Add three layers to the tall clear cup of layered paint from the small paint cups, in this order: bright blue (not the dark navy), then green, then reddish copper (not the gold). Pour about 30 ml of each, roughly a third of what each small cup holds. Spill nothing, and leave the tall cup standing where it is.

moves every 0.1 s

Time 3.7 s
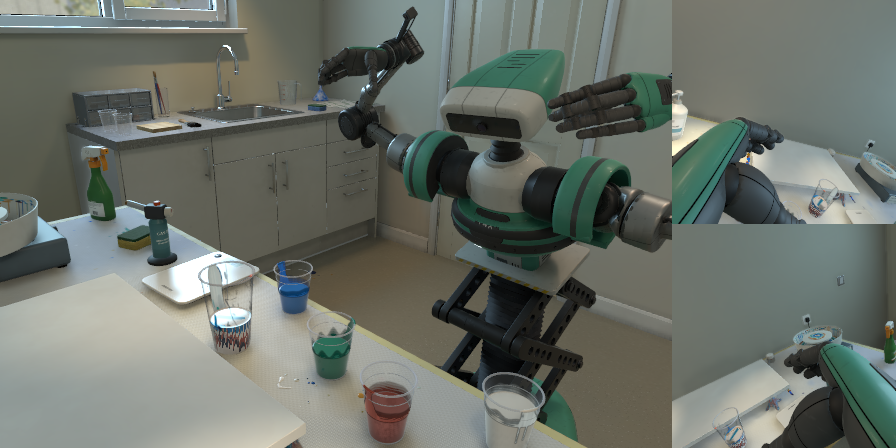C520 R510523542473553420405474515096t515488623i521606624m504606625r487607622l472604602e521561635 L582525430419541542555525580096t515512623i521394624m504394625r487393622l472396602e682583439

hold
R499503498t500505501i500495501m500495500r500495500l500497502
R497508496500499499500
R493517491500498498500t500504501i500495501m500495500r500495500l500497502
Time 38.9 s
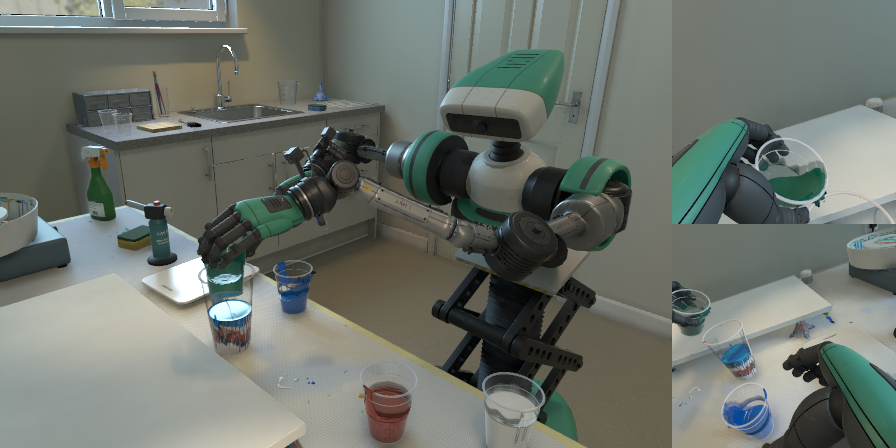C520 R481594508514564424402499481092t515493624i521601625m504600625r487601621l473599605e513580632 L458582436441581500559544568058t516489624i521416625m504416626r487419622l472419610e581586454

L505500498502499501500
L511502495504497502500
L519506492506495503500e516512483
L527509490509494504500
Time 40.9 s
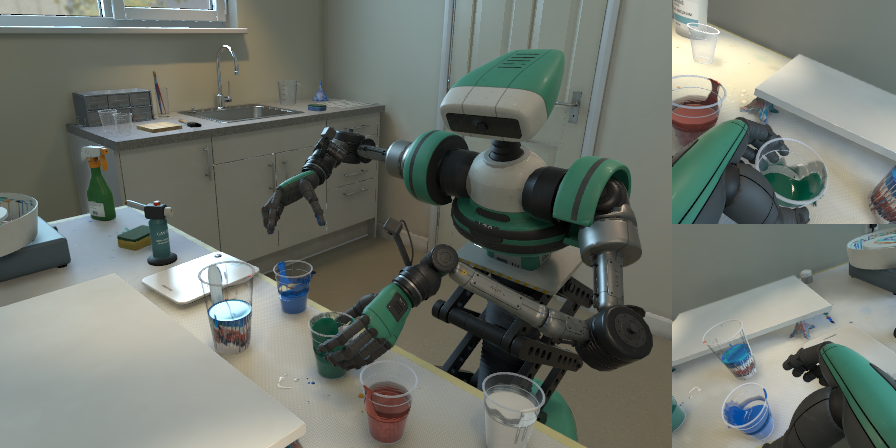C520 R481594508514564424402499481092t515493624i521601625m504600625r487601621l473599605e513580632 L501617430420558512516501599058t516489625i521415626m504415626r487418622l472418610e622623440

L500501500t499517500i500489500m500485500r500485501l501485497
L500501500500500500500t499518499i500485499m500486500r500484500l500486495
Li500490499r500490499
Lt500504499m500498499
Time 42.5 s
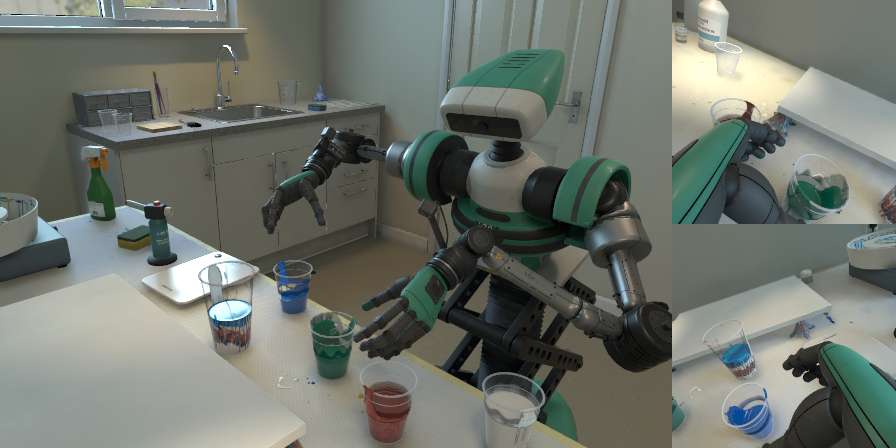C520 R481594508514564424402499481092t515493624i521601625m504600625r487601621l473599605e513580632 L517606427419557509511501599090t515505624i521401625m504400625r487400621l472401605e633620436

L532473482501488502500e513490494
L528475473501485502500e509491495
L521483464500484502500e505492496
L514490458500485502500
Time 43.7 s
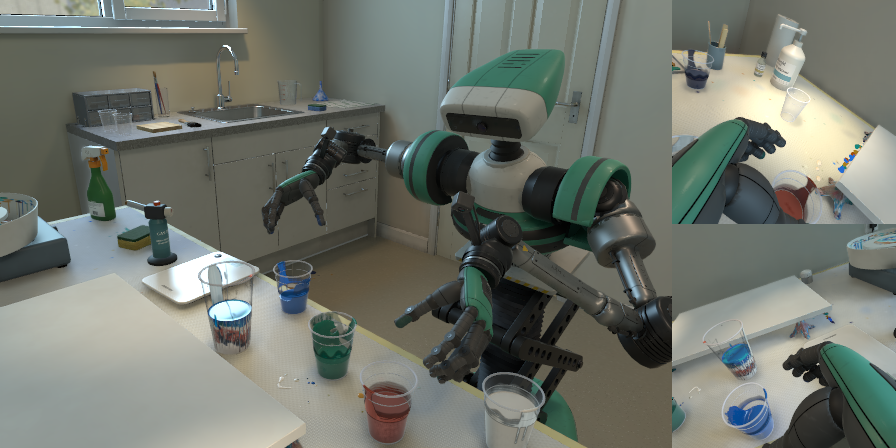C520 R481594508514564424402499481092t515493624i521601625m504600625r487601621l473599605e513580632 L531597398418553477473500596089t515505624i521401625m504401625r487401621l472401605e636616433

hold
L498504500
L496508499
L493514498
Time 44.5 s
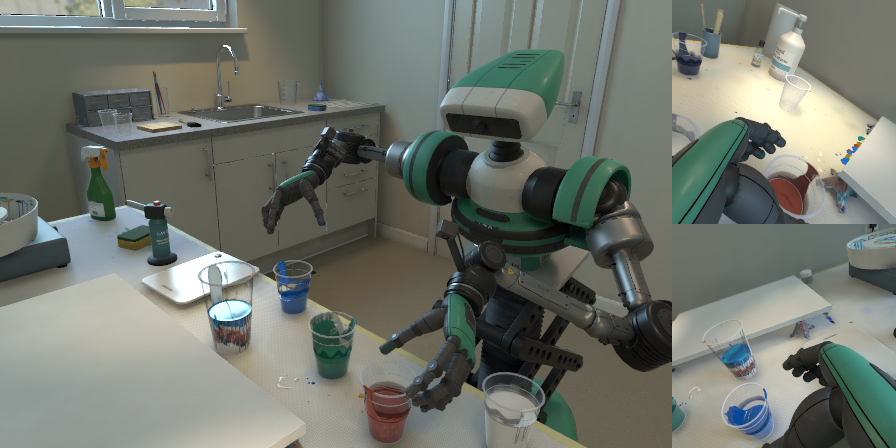C520 R481594508514564424402499481092t515493624i521601625m504600625r487601621l473599605e513580632 L525609396418553477473500596087t515504624i521402625m504402625r487401621l472401605e634619435

L489518497t500494500m500506500r500506500
L493513498t500494500i500505500m500506500r500506500l500503501
L496508499t500494500i500506500m500506500r500506500l500505502
L498503499t500494500i500506500m500505500r500505500l500505502
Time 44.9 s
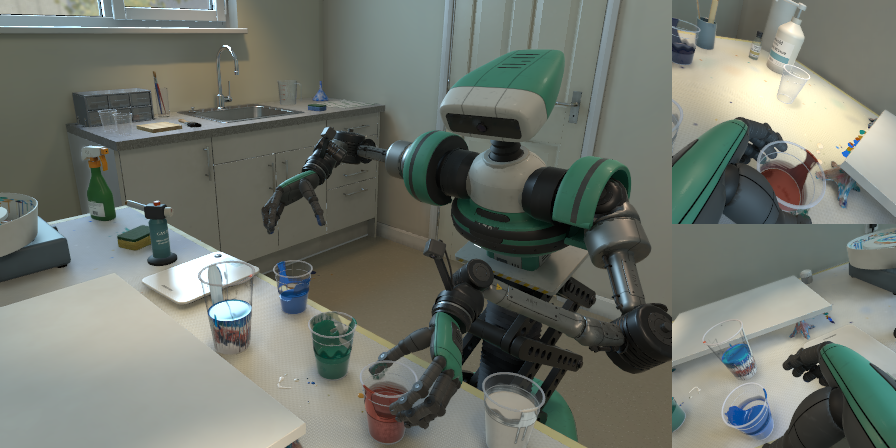C520 R481594508514564424402499481092t515493624i521601625m504600625r487601621l473599605e513580632 L521615395418553477473500596071t515496624i521410625m504410625r487409621l473407608e632622437

L499501500t500494500i500505500m500505500r500505500l500506502
Lt500495500i500501500m500505500r500505500l499505501
Lt500499500i500501500m500500501r500506500l499503500
Lt500493500i500504500m500501500l499502499
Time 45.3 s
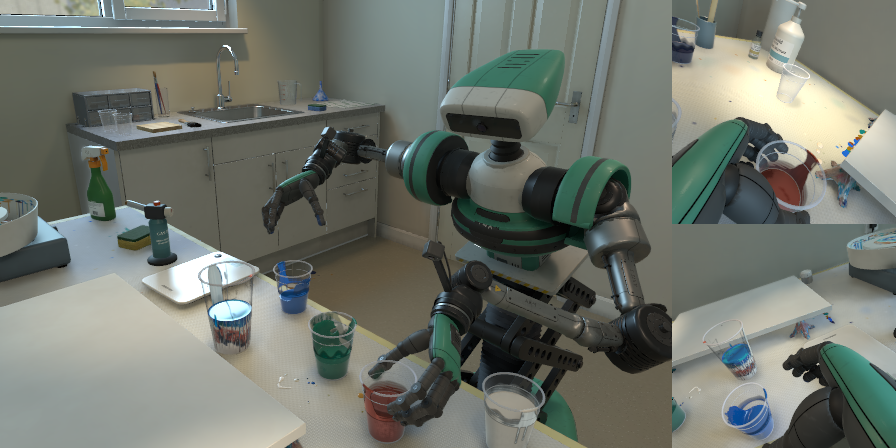C520 R481594508514564424402499481092t515493624i521601625m504600625r487601621l473599605e513580632 L521615395418553477473500596065t515493624i521412625m504413625r488416621l473417611e632622437

Lt500487500i500507500m500502500
Lt500482499i499509500m500504499r500502500
Lt500484499
Lt500484499i500511500m500506500r500503500l500501500
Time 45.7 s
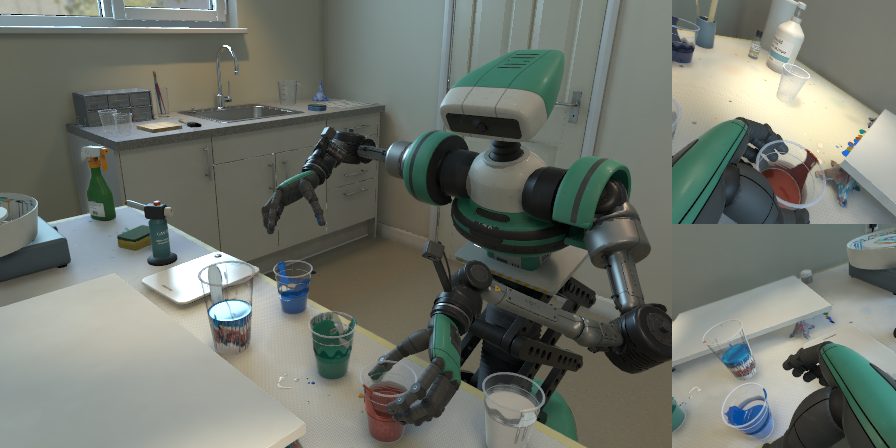C520 R481594508514564424402499481092t515493624i521601625m504600625r487601621l473599605e513580632 L521615396418553477473500596062t515490624i521413625m504414625r487417621l472417609e632622437

hold
Li500510500
Lt501484499r500503500
hold
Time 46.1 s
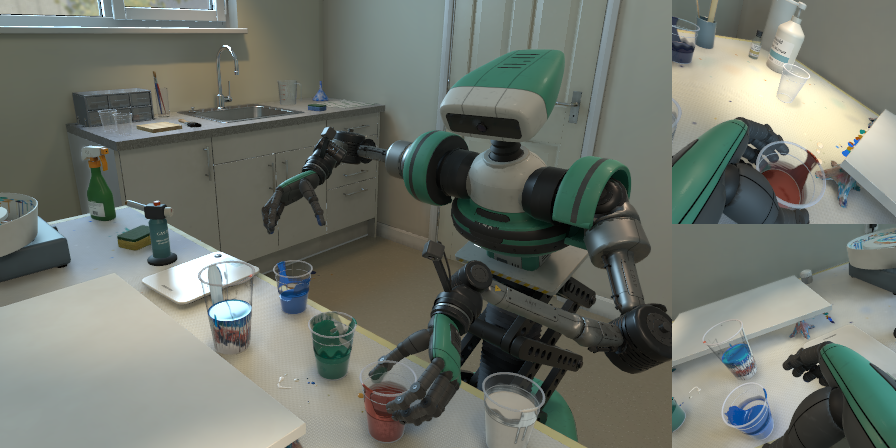C520 R481594508514564424402499481092t515493624i521601625m504600625r487601621l473599605e513580632 L521615395418553477473500596061t515490624i521415625m504415625r487418622l472418609e632622437

hold
L500497500
L499493500
L495485503498502499500
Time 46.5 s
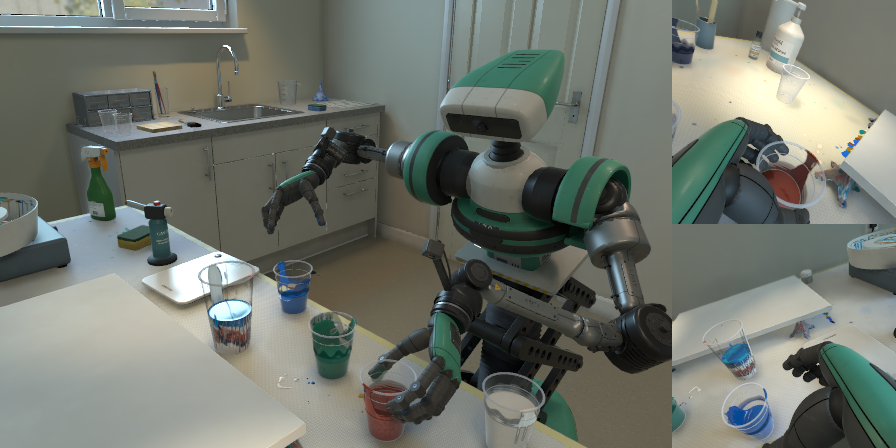C520 R481594508514564424402499481092t515493624i521601625m504600625r487601621l473599605e513580632 L520614395419553477473500596060t515490624i521415625m504415626r487419622l472418609e631621437

L490479506496504498500
L482474511494507497500e484488496
L475473515492508495500e479485496
L469473518490510494500
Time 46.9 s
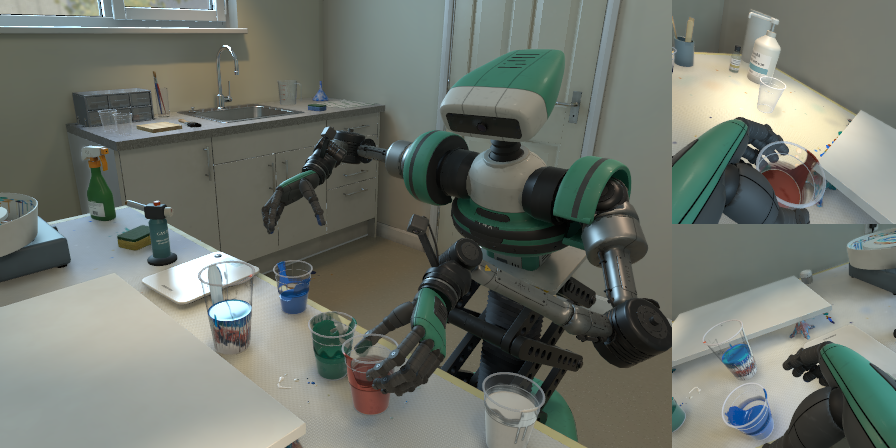C520 R481594508514564424402499481092t515493624i521601625m504600625r487601621l473599605e513580632 L513604400419556480482509598060t515490624i521415625m503415626r487419622l472418609e624617435

L464476521489511493500
L461479522489511493500
L460481523490510494500
L460483524490510494500t499484498m501504499e469482506
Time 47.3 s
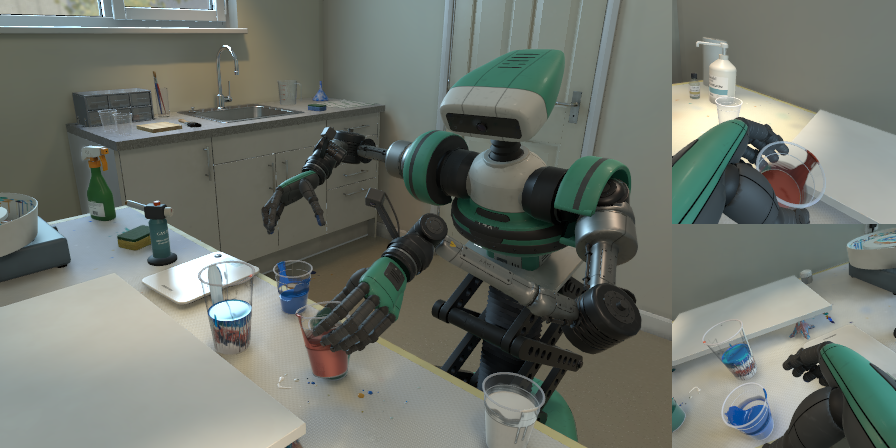C520 R481594508514564424402499481092t515493624i521601625m504600625r487601621l473599605e513580632 L497595409422561484499525597060t515490624i521415625m503415626r487419622l472418609e610611437

L460484525489511494500e470480507
L460485524489511494500e470481510
L460485524490511494500e469480513
L461484525490511493500e470478515
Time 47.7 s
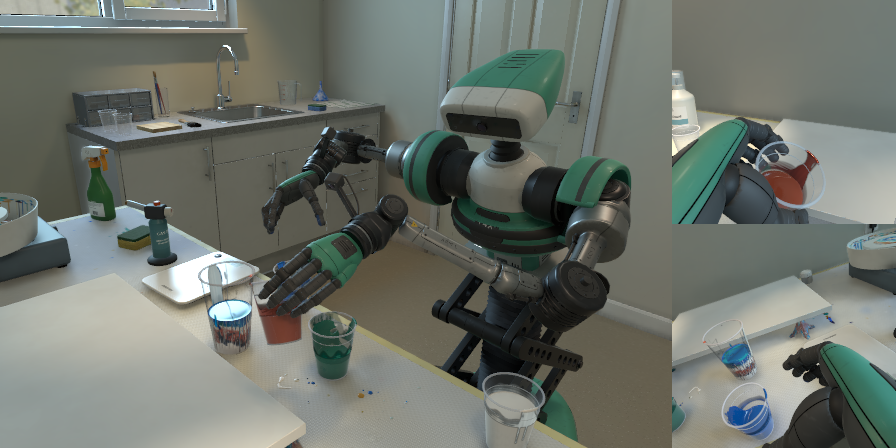C520 R481594508514564424402499481092t515493624i521601625m504600625r487601621l473599605e513580632 L479589420426566486518539590060t514490624i521415625m504415625r487418622l472418609e597602442

L462483525490510494500e471477517
L467485522491509495500
L473487518492508495500
L481490512494506497500t501484499
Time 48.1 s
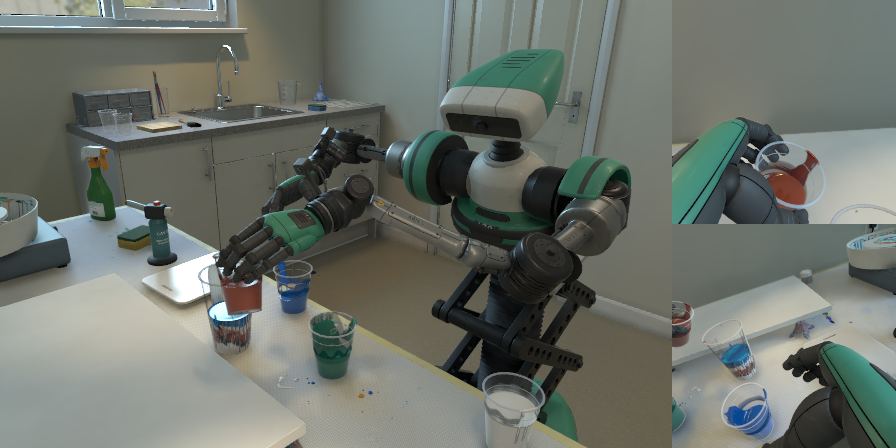C520 R481594508514564424402499481092t515493624i521601625m504600625r487601621l473599605e513580632 L464583429431571487534549580060t514490624i521415625m504415625r487418622l472418609e586593449

L489493508497504498500
L495497504
hold
hold
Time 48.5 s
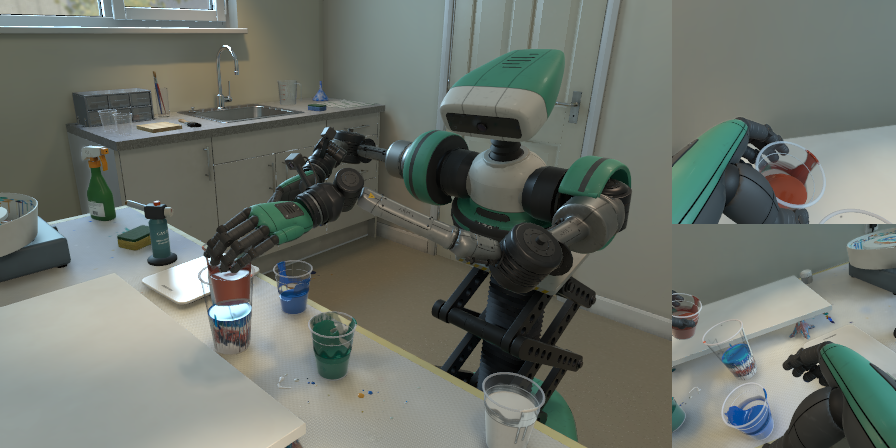C520 R481594508514564424402499481092t515493624i521601625m504600625r487601621l473599605e513580632 L461582432432572487538550578060t515490624i521415625m504415625r487418622l472418609e583590452

hold
L501499500
L501499500499500500500
hold
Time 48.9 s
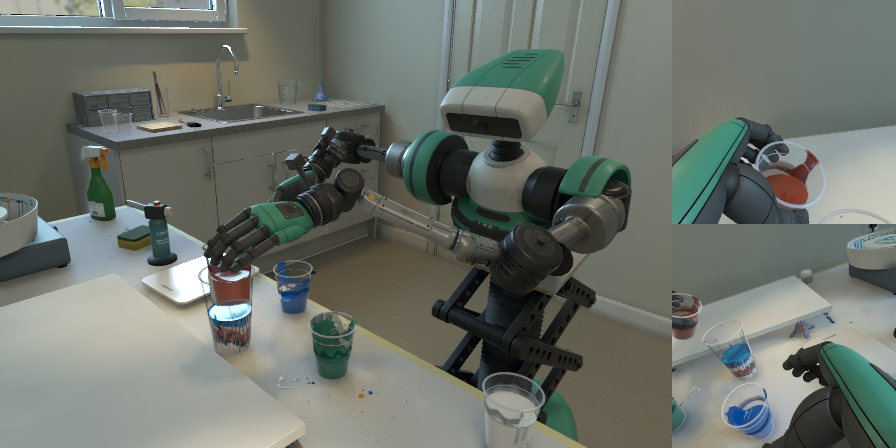C520 R481594508514564424402499481092t515493624i521601625m504600625r487601621l473599605e513580632 L461582432432572487538550578060t515490624i521415625m504415625r487418622l472418609e583590451

hold
hold
hold
hold
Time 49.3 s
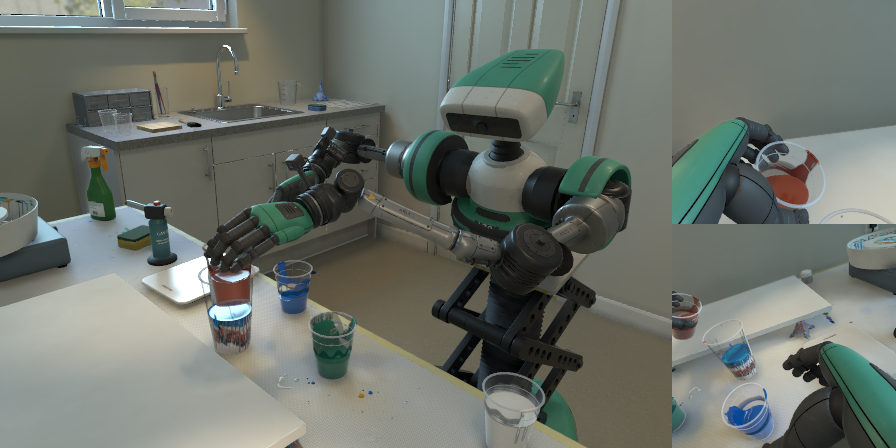C520 R481594508514564424402499481092t515493624i521601625m504600625r487601621l473599605e513580632 L461582432432572487538551577060t515490624i521415625m504415625r487418622l472418609e583590451

hold
hold
hold
hold
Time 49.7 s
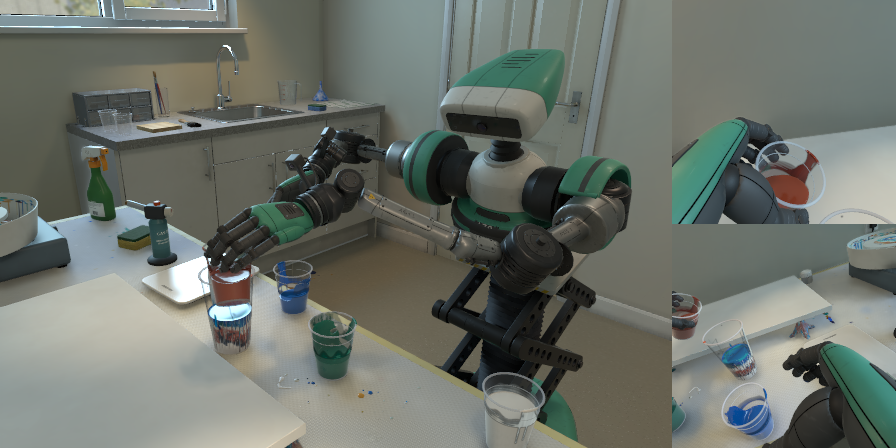C520 R481594508514564424402499481092t515493624i521601625m504600625r487601621l473599605e513580632 L461582432432572487538550577060t515490624i521415625m504415625r487418622l472418609e583590451

L499500503498500500500
L498500506495500499500
L496501510491500497500
L495502513488500496500
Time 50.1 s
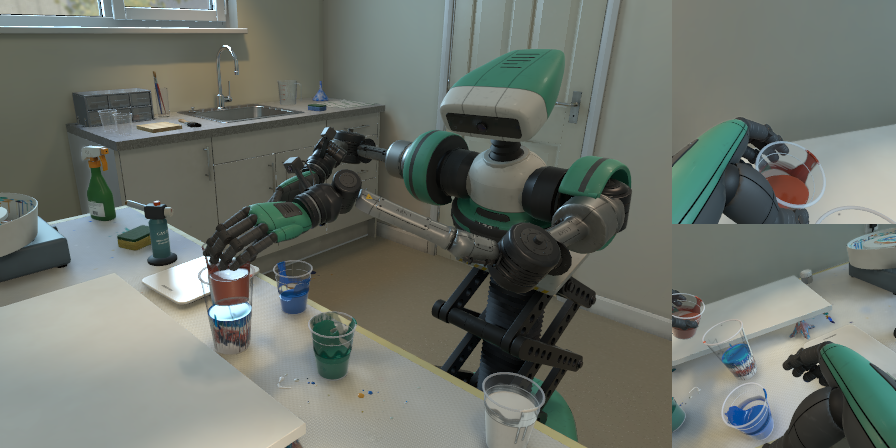C520 R481594508514564424402499481092t515493624i521601625m504600625r487601621l473599605e513580632 L460582433433572482539555574060t515490624i521415625m504415625r487418622l472418609e582590453

L495503515485499496500
L496502514482499495500
L496501513481500495500t502484499m499503500r501503500
L498501510481500495500e497495502
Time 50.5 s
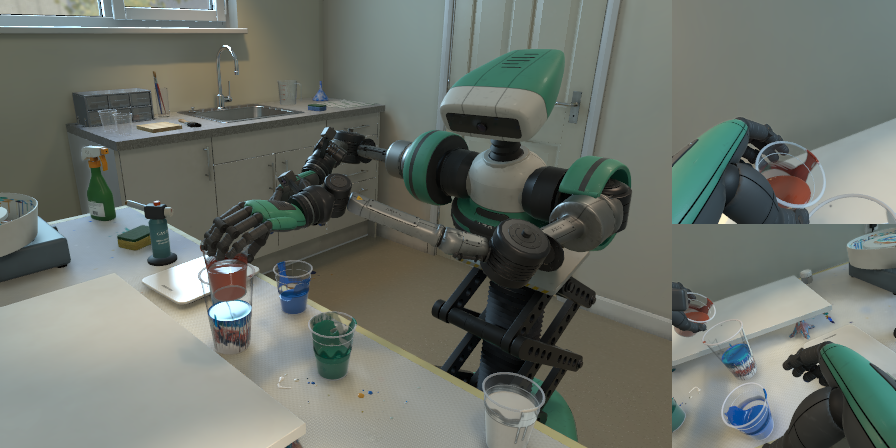C520 R481594508514564424402499481092t515493624i521601625m504600625r487601621l473599605e513580632 L458583439438569463543569558060t515490624i521415625m504415625r487419622l472418609e580590456

L498502508482500495500t501482498i500510499m500505499r500502500l500501500
L499502507482500494500
L499500507483501495500
L499500506485501496500
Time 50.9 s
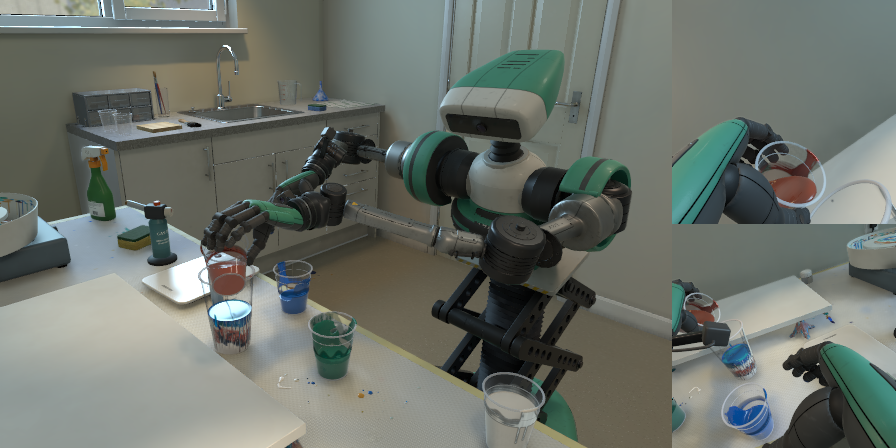C520 R481594508514564424402499481092t515493624i521601625m504600625r487601621l473599605e513580632 L458584441443562445549579538060t516490624i521415625m504415625r487419622l472419609e579588456

L499500504489500497500
L500500503493500498500
hold
hold
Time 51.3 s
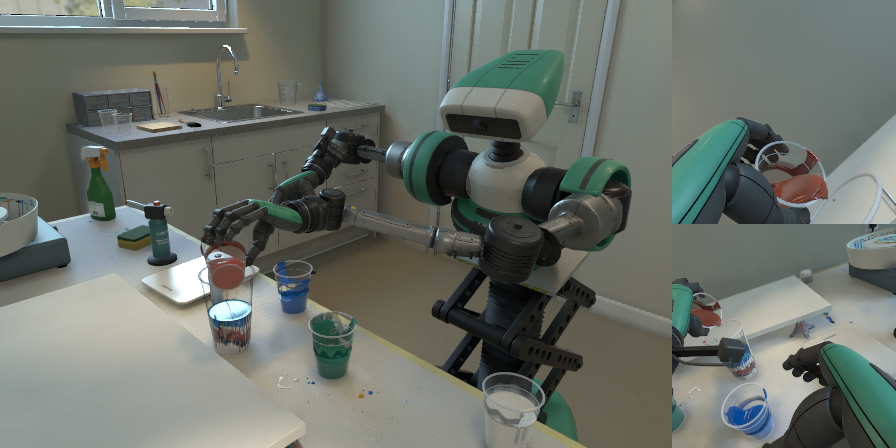C520 R481594508514564424402499481092t515493624i521601625m504600625r487601621l473599605e513580632 L457584442445557438552581528060t516490624i521415625m504415625r487419622l472419609e579588457

hold
hold
hold
hold
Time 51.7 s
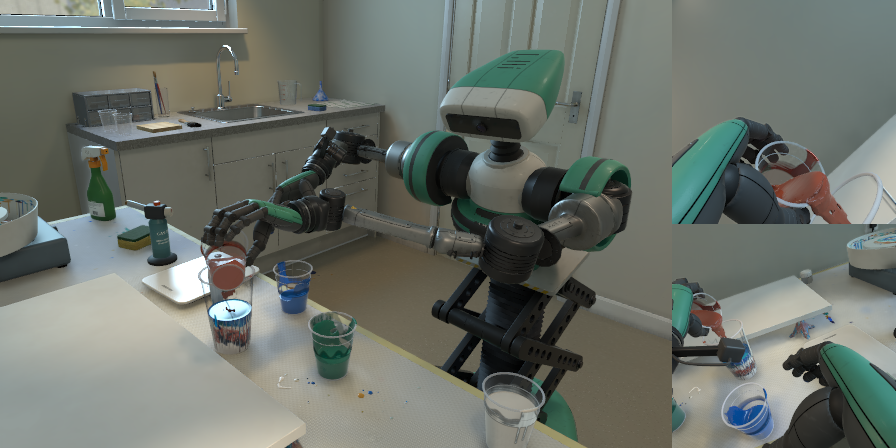C520 R481594508514564424402499481092t515493624i521601625m504600625r487601621l473599605e513580632 L457584442445557439552581528060t516490624i521415625m504415625r487419622l472419609e579588457

hold
L500499500
hold
hold
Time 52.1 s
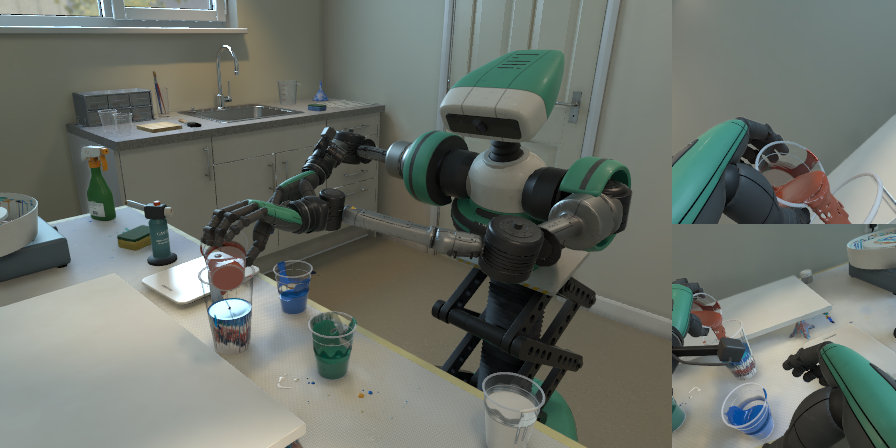C520 R481594508514564424402499481092t515493624i521601625m504600625r487601621l473599605e513580632 L457584442445557439552581529060t516490624i521415625m504415625r487419622l472419609e579588457

hold
hold
hold
L501499500501500500500
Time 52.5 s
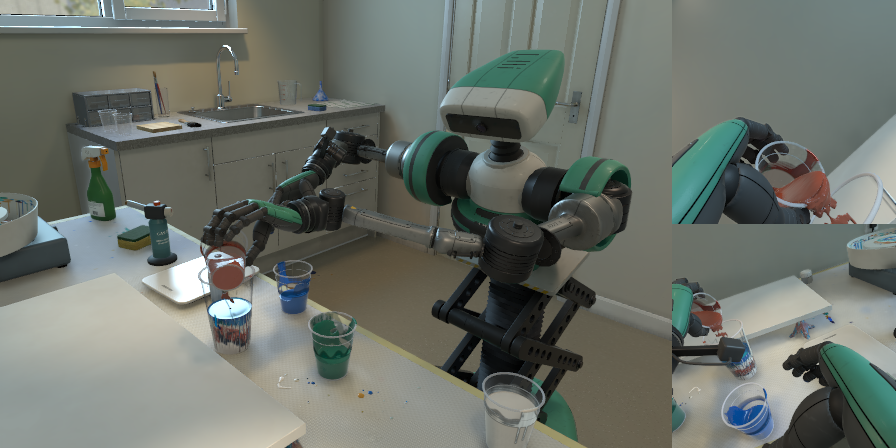C520 R481594508514564424402499481092t515493624i521601625m504600625r487601621l473599605e513580632 L457584442445557439552581529060t516490624i521415625m504415625r487419622l472419609e579588457

L501499498504500501500
L502499497508500502500
L502499496513500504500
L502498495515500505500
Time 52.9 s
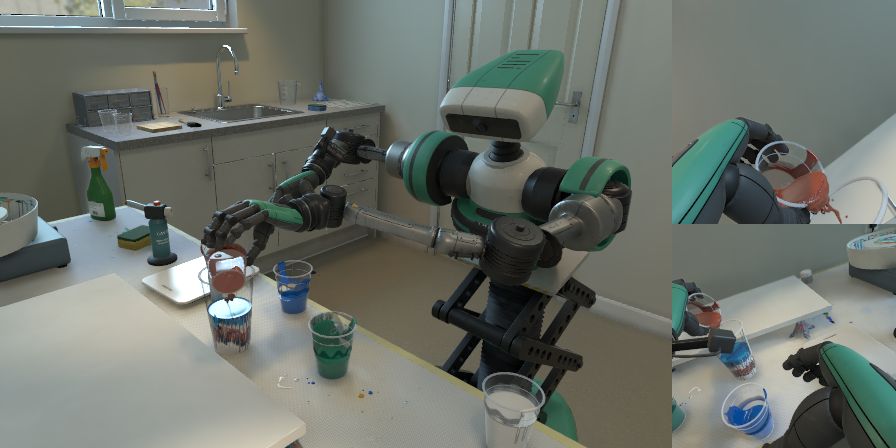C520 R481594508514564424402499481092t515493624i521601625m504600625r487601621l473599605e513580632 L458584441443562446549578538060t516490624i521415625m504415625r487419622l472419609e579589456

L502497494515499504500e502498498
L502496495514500504500e501497498
L501496497511500503500e501499499
L501498498509500502500e501500499
